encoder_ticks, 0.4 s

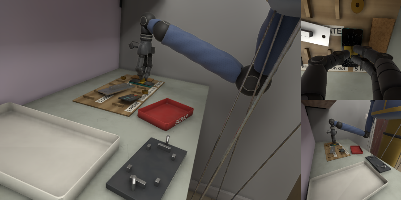R joints 3 1 1 109 1 -112 76, 635 -254 50, 0 0 -100, 20 -98 0, 5, tips 0 -14 173, 15 14 176, -15 14 176. Torso joints 930. Base. Camera 121 544 318, 45 -80 -39, -84 -53 11
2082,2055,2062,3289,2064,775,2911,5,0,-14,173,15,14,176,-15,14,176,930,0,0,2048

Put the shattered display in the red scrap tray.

2079,2059,2056,3289,2064,784,2917,16,0,-20,176,15,19,178,-15,19,178,930,0,0,2048
